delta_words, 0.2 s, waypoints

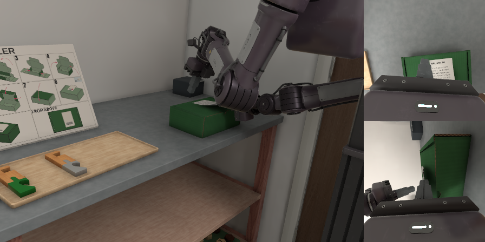R 172 325 1184, -63 24 74, 18 97 -16, 0. L 57 288 1216, -28 93 25, 79 8 60, 0. Base. Camera 422, 2 32 95, 100 -8 0

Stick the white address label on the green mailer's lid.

R right 2 down 6 near 1 ccw 1 L right 41 down 21 away 34 tipaway 0 B500501500
